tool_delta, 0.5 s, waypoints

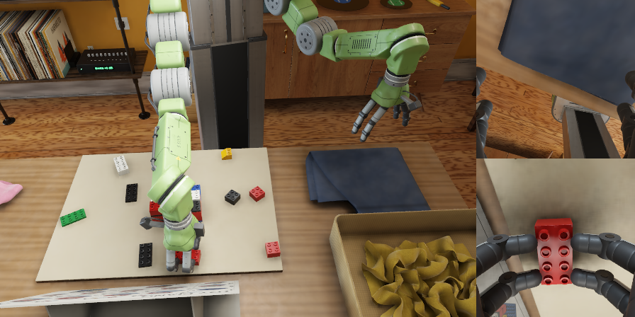R -144 799 469, 0 100 0, 13 0 99, 27, tips 19 -22 130, 18 21 130, -18 21 130, -18 -21 130. L 387 681 805, 0 100 0, -90 0 -43, 126, tips 18 74 147, 18 -74 147, -18 -74 147, -18 74 147. Base. Camera 824, -2 71 71, 100 2 0

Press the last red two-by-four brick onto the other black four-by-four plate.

R500502489500500499484t500505498i500490496m500489496r500511497 L500500500 B500500500
